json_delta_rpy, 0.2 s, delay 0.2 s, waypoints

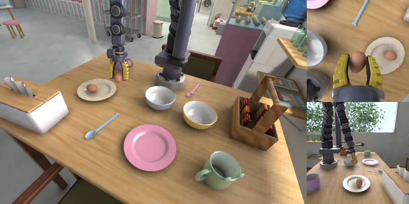R 159 255 123, -9 24 -97, 96 26 -2, 39. Camera -172 687 450, 27 -71 -66, -90 -42 8

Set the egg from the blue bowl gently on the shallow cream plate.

{"arm": {"position": {"x": 63.6, "y": -3.2, "z": -19.5}, "rotation": {"roll": 7.0, "pitch": -2.0, "yaw": -23.4}, "grip": 0.38}}
